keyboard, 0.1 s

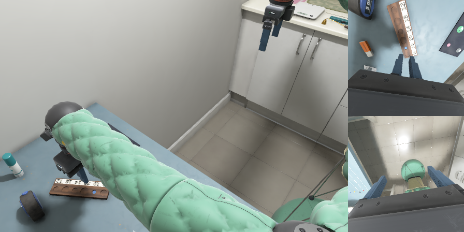R 318 406 795, 0 100 0, 57 0 82, 110. L -230 612 406, 0 100 0, 56 0 83, 17. Camera 1560, 1 69 72, 100 -1 0

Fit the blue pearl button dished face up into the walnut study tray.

esc
